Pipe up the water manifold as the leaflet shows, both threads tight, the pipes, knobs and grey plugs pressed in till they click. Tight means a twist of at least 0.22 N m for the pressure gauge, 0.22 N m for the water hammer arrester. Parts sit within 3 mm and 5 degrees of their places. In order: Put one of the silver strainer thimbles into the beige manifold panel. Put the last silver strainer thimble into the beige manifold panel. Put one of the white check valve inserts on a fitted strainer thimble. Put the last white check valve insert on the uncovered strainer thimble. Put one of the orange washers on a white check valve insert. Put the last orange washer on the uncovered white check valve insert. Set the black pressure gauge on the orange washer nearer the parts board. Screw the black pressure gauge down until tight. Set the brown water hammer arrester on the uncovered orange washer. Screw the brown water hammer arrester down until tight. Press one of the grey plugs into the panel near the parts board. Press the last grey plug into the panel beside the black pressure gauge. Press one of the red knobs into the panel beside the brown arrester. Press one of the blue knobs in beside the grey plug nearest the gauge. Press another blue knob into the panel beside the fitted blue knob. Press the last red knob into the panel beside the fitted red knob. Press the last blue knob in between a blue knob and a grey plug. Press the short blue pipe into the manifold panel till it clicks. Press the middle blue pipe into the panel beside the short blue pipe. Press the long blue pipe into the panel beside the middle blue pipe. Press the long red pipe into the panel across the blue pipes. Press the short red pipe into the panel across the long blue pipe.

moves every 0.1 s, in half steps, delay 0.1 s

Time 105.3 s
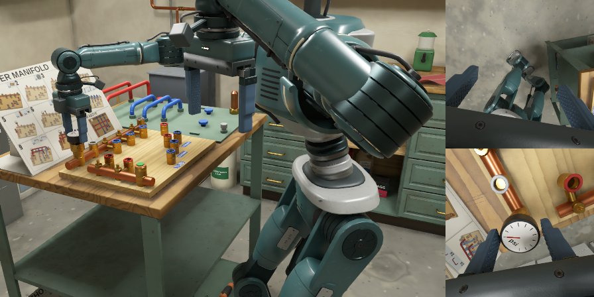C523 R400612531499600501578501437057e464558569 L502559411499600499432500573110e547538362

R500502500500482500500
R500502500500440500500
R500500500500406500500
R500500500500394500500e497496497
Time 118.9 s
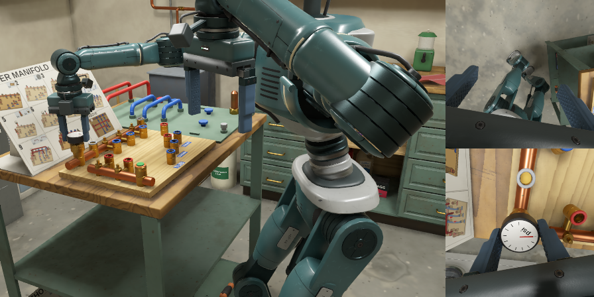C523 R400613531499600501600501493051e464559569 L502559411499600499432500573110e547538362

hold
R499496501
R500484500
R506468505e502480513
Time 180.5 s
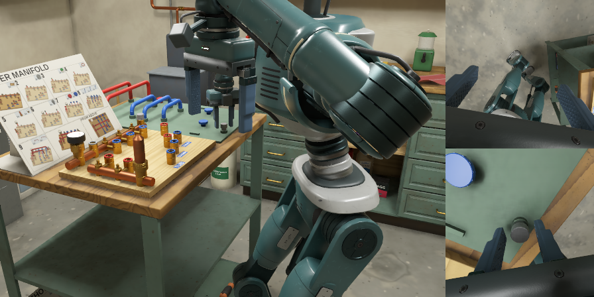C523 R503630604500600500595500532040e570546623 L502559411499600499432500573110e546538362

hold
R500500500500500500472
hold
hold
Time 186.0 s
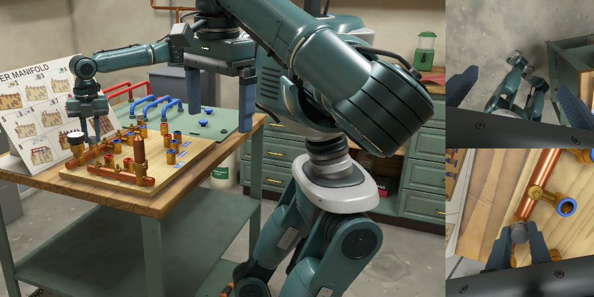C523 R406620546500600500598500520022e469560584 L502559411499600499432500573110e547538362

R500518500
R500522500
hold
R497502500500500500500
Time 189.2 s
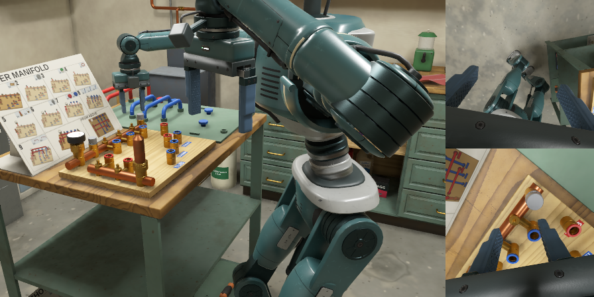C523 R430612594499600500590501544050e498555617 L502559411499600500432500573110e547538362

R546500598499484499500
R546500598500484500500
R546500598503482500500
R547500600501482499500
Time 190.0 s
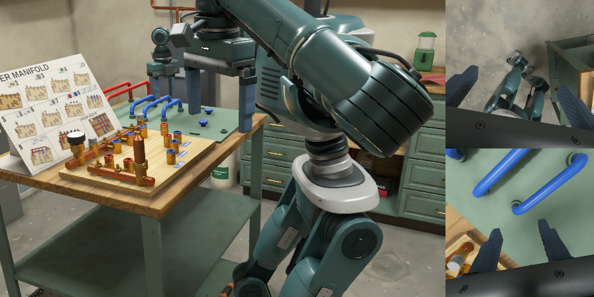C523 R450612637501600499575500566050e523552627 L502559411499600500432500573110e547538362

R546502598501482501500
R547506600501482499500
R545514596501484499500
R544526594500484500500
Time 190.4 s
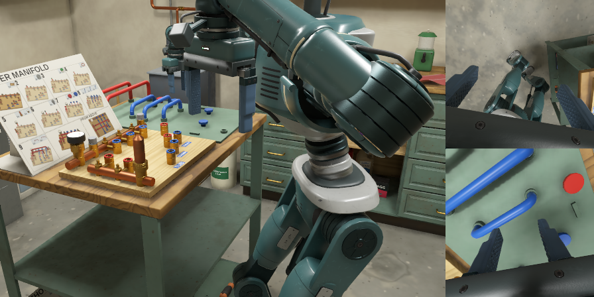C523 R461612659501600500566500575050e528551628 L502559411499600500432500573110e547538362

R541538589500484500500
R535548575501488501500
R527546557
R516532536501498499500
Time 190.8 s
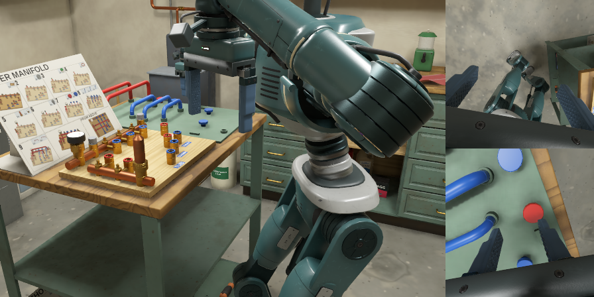C523 R470621676500600500559500581050e525552628 L502559411499600500432500573110e547538362

R509518519
R502508507
hold
R500500500
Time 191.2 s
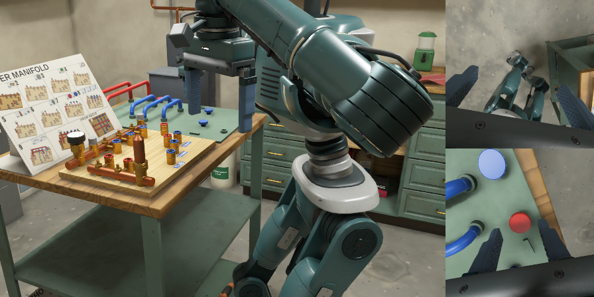C523 R471624680501600500558500581050e521554627 L502559411499600500432500573110e547538362

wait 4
R501502499
hold
R500500500
hold
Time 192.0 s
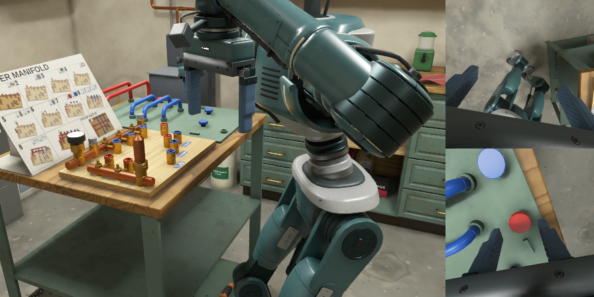C523 R472625680501600500558499581050e522554627 L502559411499600499432500573110e547538362

hold
R500506500
R500516500
R500528500
R501534501
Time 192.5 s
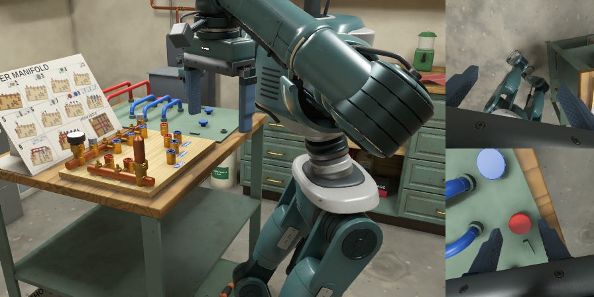C523 R471626680501600500558500581050e521555627 L502559411499600499432500573110e547538362

R500530500
R500520500
R500510500
hold
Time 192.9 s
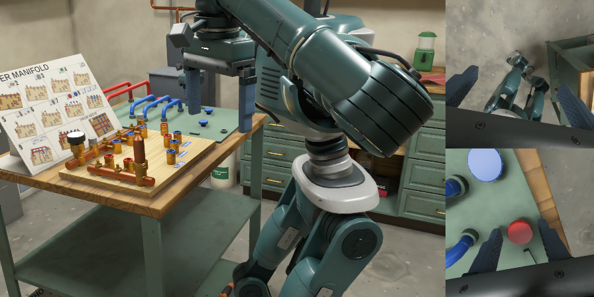C523 R471632680501600500558499581050e519557626 L502559411499600499432500573110e547538362

hold
R500500500499500501472
hold
hold
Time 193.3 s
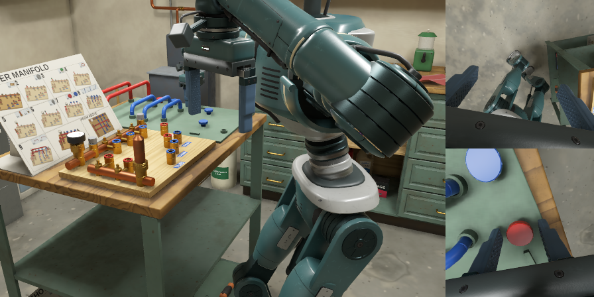C523 R471632680500600500558500581050e519557626 L502559411499600499432500573110e547538362

hold
hold
hold
hold
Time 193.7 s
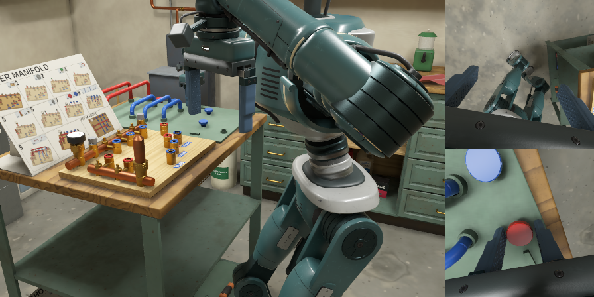C523 R471632680500600500558500581035e519557626 L502559411499600499432500573110e547538362

hold
hold
hold
R500486500
R499470499
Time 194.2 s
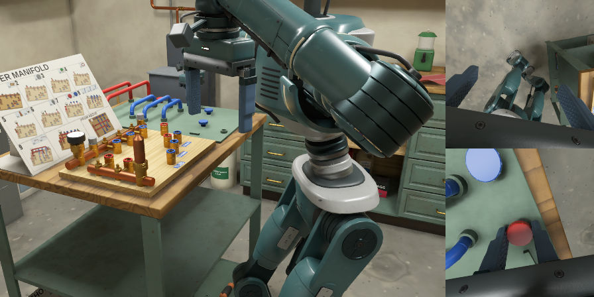C523 R471632680500600500558500581032e519557626 L502559411499600499432500573110e547538362

R497448486
R493430469501498499500
R491422448501494499500
R485430430500492500500
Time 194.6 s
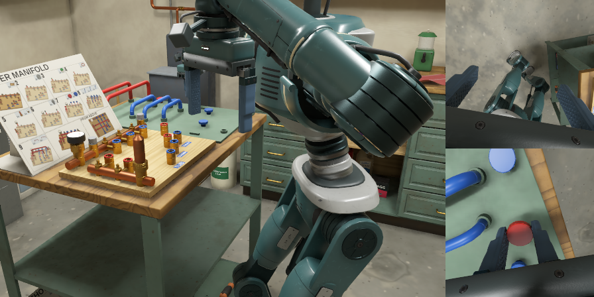C523 R470620675500600500557499582032e525553628 L502559411499600499432500573110e547538362

R482446413499488501500
R478464402500484500500
R477480395499482499500
R478490393497482500500
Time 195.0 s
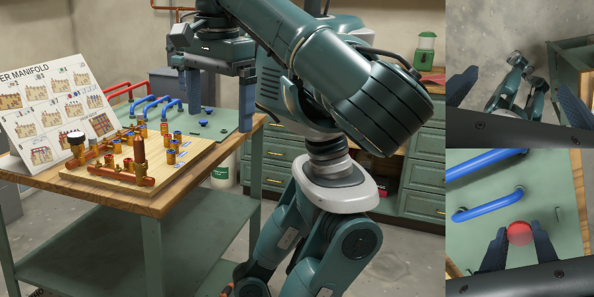C523 R466609656500600501549499587032e535548629 L502559411499600499432500573110e547538362

R478498393497482500500
R477500392499482499500
R477502392499482499500
R478502393499482499500
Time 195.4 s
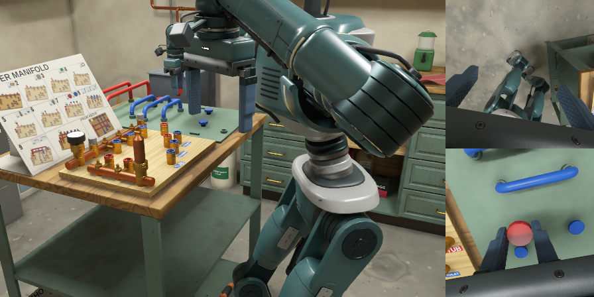C523 R461608633500600501537499593032e535548629 L502559411499600499432500573110e547538362

R478502393497482500500
R480502395497482500500
R478500393500482500500
R477500395500482500500
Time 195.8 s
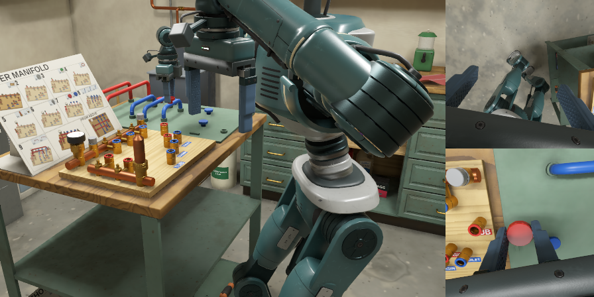C523 R456609610500600500523500597032e529550628 L502559411499600499432500573110e547538362

R477500395499482499500
R477500395497482500500
R478500393499484501500e431514478
R478500393500484500500e428514472
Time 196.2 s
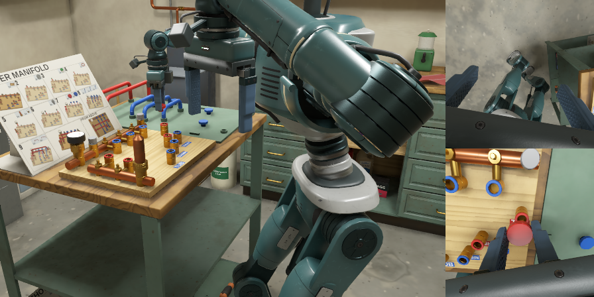C523 R450609587500600500510500599032e516554626 L502559411499600499432500573110e547538362

R477498395500482500500e422512464
R478502396500482500500e424518458
R478500396500482500500e424516453
R480502395499482499500
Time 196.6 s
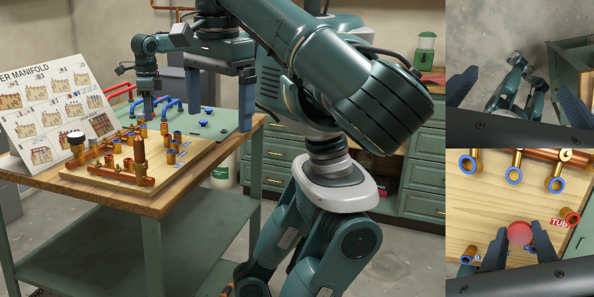C523 R445609564500600501497499600032e500558618 L502558411499600499432500573110e547538362

R477498395499482501500
R477498395499482501500
R477502395500484500500
R478504396500484500500
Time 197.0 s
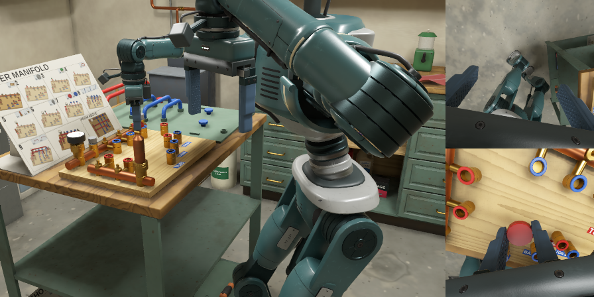C523 R440609541500600501484499599032e483561604 L502559411499600499432500573110e547538362

R478508396499484501500
R478512396499484501500e452506416
R480520406497488500500e462506422
R482524419e470506426
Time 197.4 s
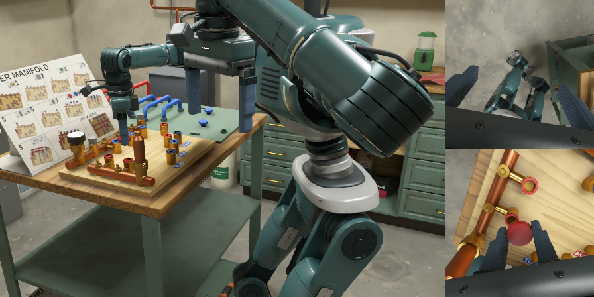C523 R435611518500600501472499596032e471563586 L502559411499600499432500573110e547538362

R487522443500498500500
R493514466
R498506485
hold
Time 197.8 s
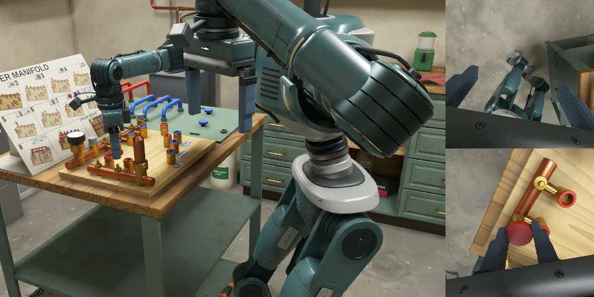C523 R432615507500600501470499596032e466564574 L502559411499600499432500573110e547538362

hold
R500500500
hold
R500502500
R500508500
R500512500
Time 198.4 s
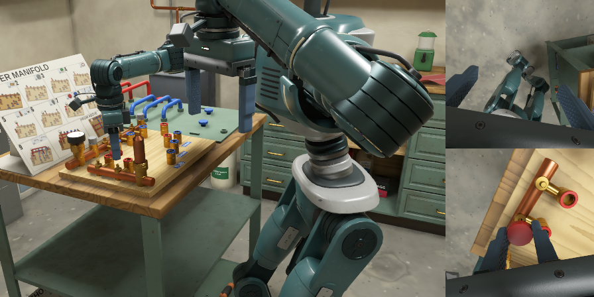C523 R432615507500600500471500596032e466564573 L502559411499600499432500573110e547538362

R501512499
R503510500
R501510501
R499512501
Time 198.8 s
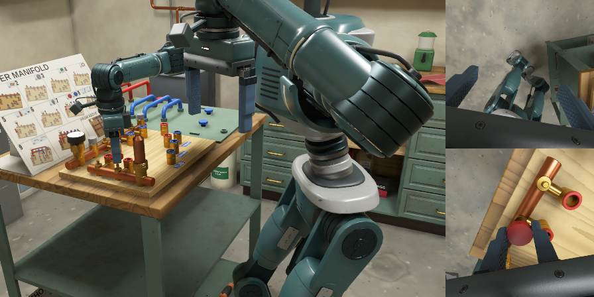C523 R433618507500600500471500596032e466566573 L502559411499600499432500573110e547538362

R500512500
R501512499
R500512500
R500512500
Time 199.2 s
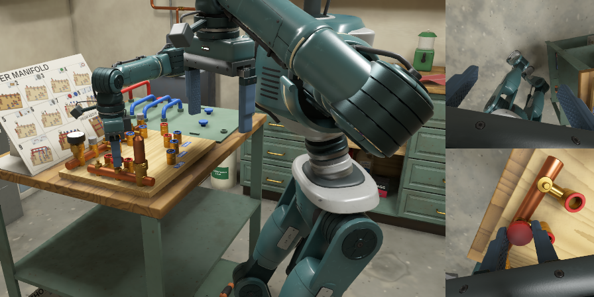C523 R433621507500600501471500596032e466567573 L502559411499600499432500573110e547538362

R500510500
R500510500
R500514500
R500520500
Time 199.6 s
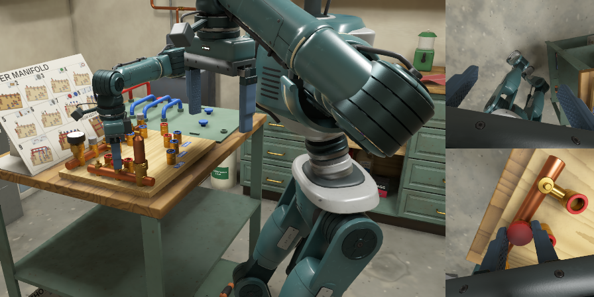C523 R433622507500600500470500596032e466568573 L502558411499600499432500573110e547538362

R500522500
R499502499
R500502500500500500500
hold
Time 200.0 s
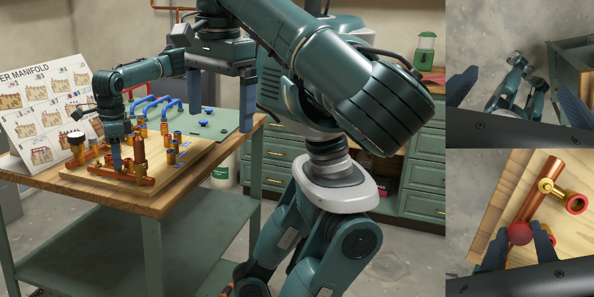C523 R432622507500600500471500596032e467568573 L502559411499600499432500573110e547538362

hold
hold
hold
R500498500
R500496500
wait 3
R500500500
hold
hold
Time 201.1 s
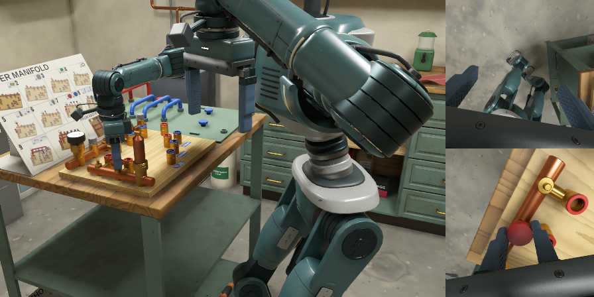C523 R432622507500600500471500596032e467568573 L502559411499600499432500573110e547538362

hold
R500500500500500500511
hold
hold
hold
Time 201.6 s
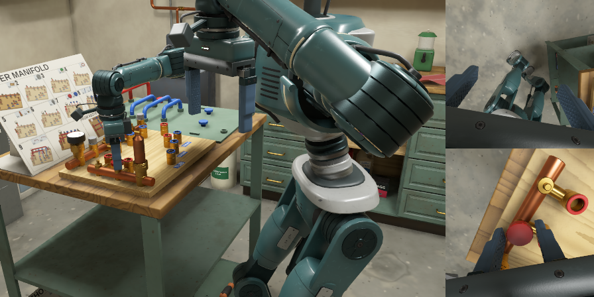C523 R432622507500600500471500596043e467568573 L502559411499600499432500573110e547538362

R500494500
R500482500
R506470511
R517466537
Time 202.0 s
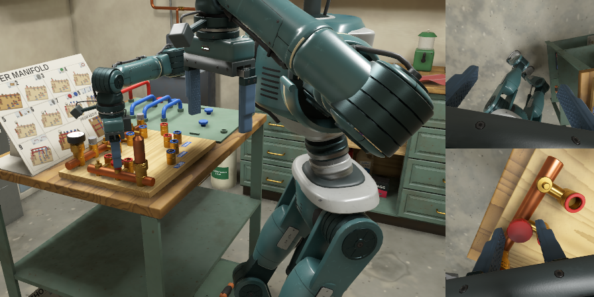C523 R433619507500600500470500596043e466567573 L502559411499600499432500573110e547538362

R529472567
R538482586500502500500
R543492596500502500507
R544498600
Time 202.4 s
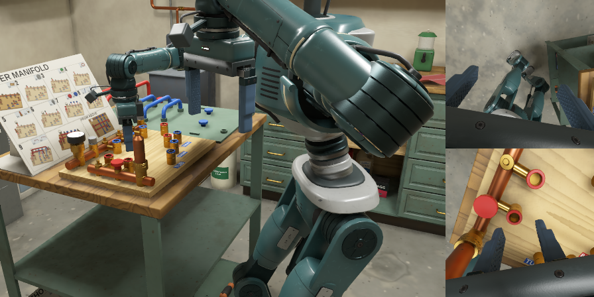C523 R440614522500600500471500596043e471565586 L502559411499600500432500573110e547538362

R543502599501502499500e564486590
R544502600
R543500596501502499500
R546500598
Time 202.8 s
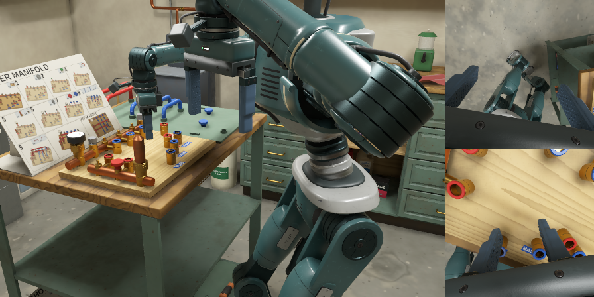C523 R449614544500600500472500596050e485563606 L502559411499600500432500573110e547538362

R544500597500502500500
R543500599500504500500
R543500599
R544500597
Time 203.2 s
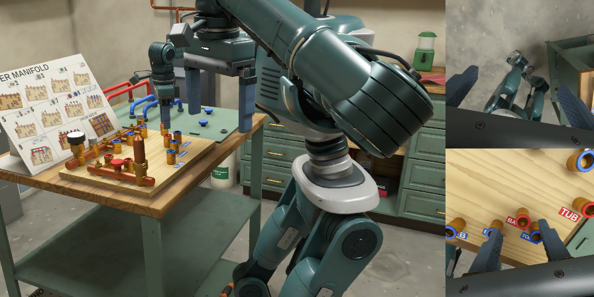C523 R459614565499600500475500597050e505558621 L502559411499600500432500573110e547538362

R544500600500502500500
R543500599
R543502596501502499500
R543506596501504499500
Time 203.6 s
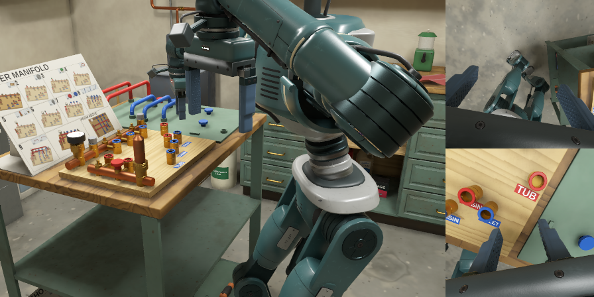C523 R469614587500600499476500597050e528551628 L502559411499600500432500573110e547538362

R543510596e586472500
R543518596e575478495
R540526590500502500500e563480493
R535538580
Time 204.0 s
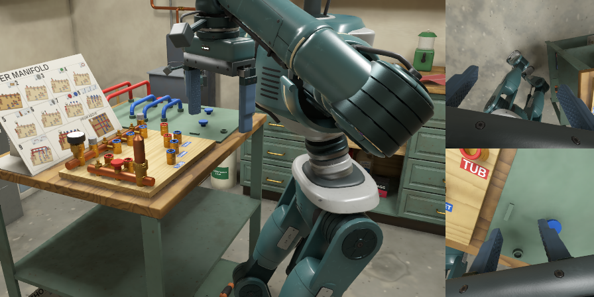C523 R479617607500600499477501597050e546544628 L502559411499600500432500573110e547538362

R528540564
R519530544
R511518526
hold
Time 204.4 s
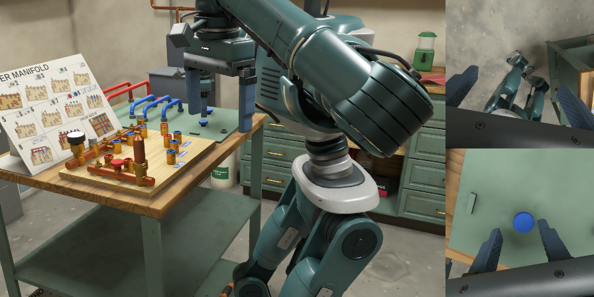C523 R484624620500600499478501598050e553541627 L502559411499600499432500573110e547538362

hold
hold
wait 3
R499500499
hold
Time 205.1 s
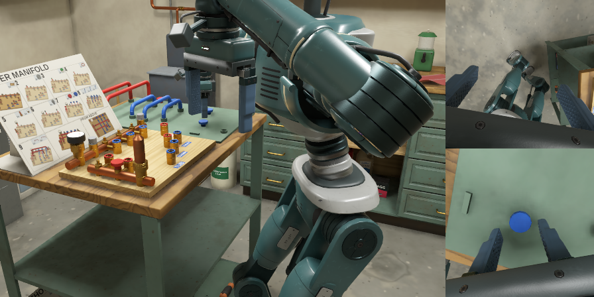C523 R485625620500600500478500598050e553541627 L502559411499600499432500573110e547538362

hold
R500504500
R500508500
R499516501
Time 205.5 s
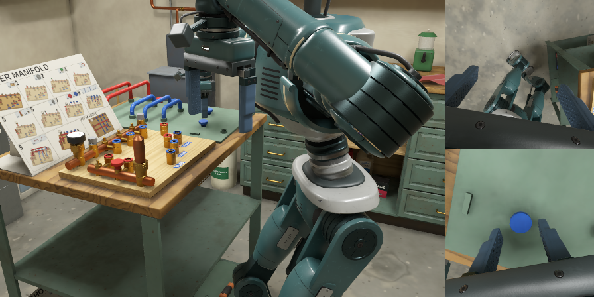C523 R484625620500600500478500598050e553541627 L502559411499600499432500573110e547538362

R499524501
R500528500
R500526500500502500500
R500520500
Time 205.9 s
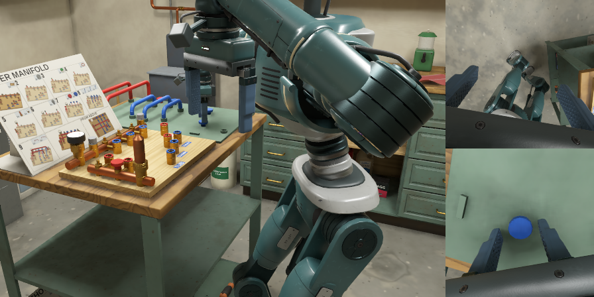C523 R484630620500600500478500598050e551542628 L502559411499600499432500573110e547538362

R500512500
R500506500
hold
hold
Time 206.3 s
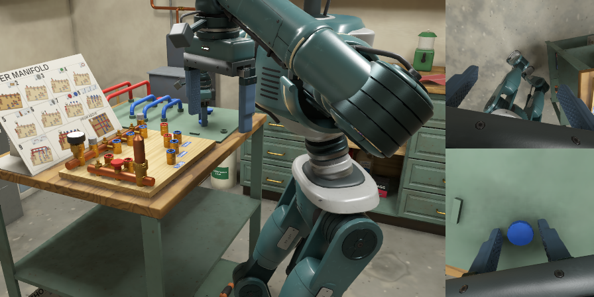C523 R484633620500600500479500598050e550542628 L502559411499600499432500573110e547538362

R500500500501500501472
hold
hold
hold
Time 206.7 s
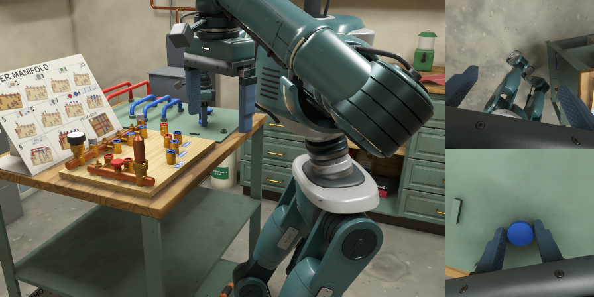C523 R484633620500600500479500598034e550542628 L502559411499600499432500573110e547538362

hold
hold
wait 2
R500486500
R499470499
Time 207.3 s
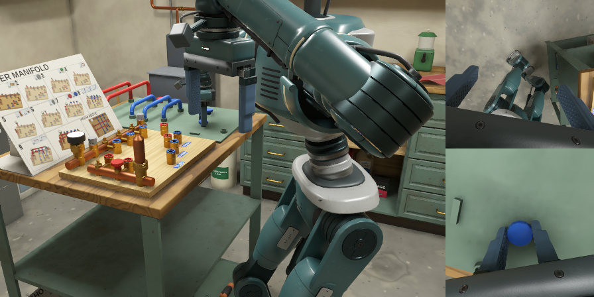C523 R484632620500600500479500598032e550542628 L502559411499600499432500573110e547538362

R488448489
R475430477e500506500
R460424464500498497500e482516505
R444428452499496499500
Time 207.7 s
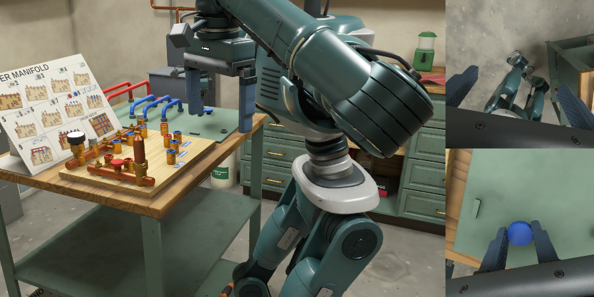C523 R481620617499600500479499598032e551542628 L502559411499600499432500573110e547538362

R432448441500496500500
R423464433
R420480430500498500500
R417490427
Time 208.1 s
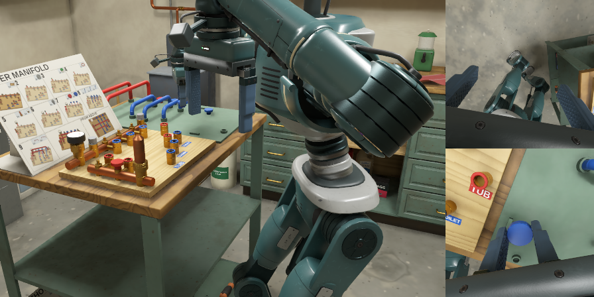C523 R465609604500600500476500597032e538547629 L502559411499600499432500573110e547538362

R417498427500496500500
R420500427
R419500426
R417500427499498501500
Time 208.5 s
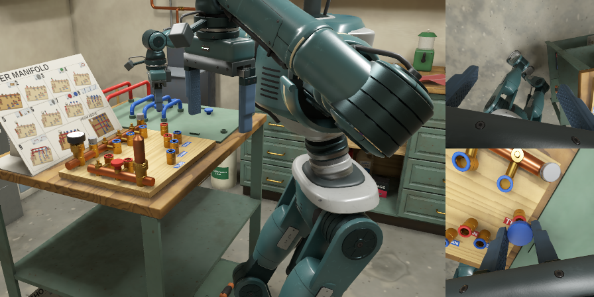C523 R447609588501600500474500597032e515555625 L502559411499600499432500573110e547538362

R417502427499496501500e406516449
R420504427
R417506427501496501500
R419514429
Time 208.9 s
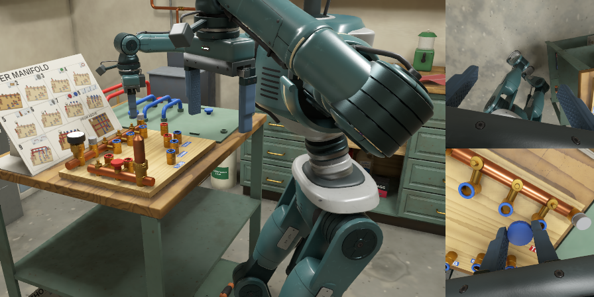C523 R429609572500600500473500596032e494559614 L502559411499600499432500573110e547538362

R426520435
R438524443499498501500
R456522460
R472516477
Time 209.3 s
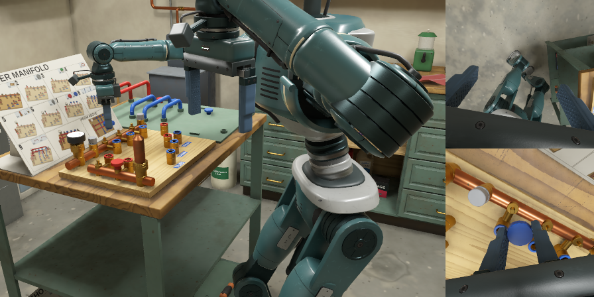C523 R414613559501600500471500596032e478562599 L502559411499600499432500573110e547538362

R487510491
hold
hold
hold
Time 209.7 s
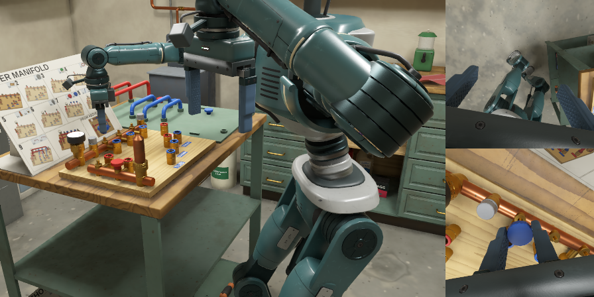C523 R411615557500600500471500596032e476563594 L502559411499600499432500573110e547538362

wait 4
R501502501
R500506500
R499510499
R499512499
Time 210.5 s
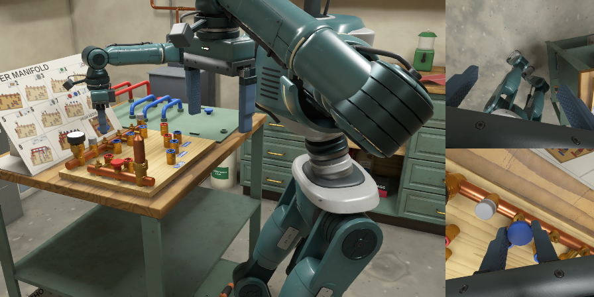C523 R411616557500600500471500596032e476564595 L502559411499600499432500573110e547538362

R500512500
R500512500
R500512500
R500512500
